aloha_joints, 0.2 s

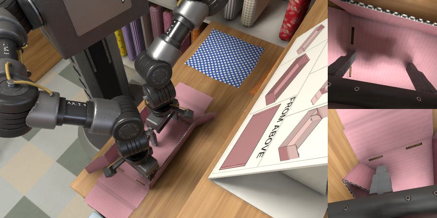R joints 103 20 -123 94 -61 11 61, 549 -194 26, 0 0 -100, -98 -19 0, 0. L joints 103 -12 -122 88 -56 13 -154, 472 -45 15, 1 0 -100, 28 -96 0, 110. Torso joints 627. Base. Camera 908 -316 887, -48 30 -83, 63 78 -8
[1.790, -0.205, -2.122, 1.534, -0.985, 0.231, -2.681, 1.00, 1.796, 0.353, -2.155, 1.633, -1.056, 0.184, 1.071, 0.00, 0.627, 0.000, 0.000, 0.000]

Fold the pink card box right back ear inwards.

[1.766, -0.211, -2.137, 1.515, -0.974, 0.223, -2.687, 1.00, 1.792, 0.303, -2.162, 1.579, -1.047, 0.210, 1.000, 0.00, 0.626, 0.000, 0.000, 0.000]
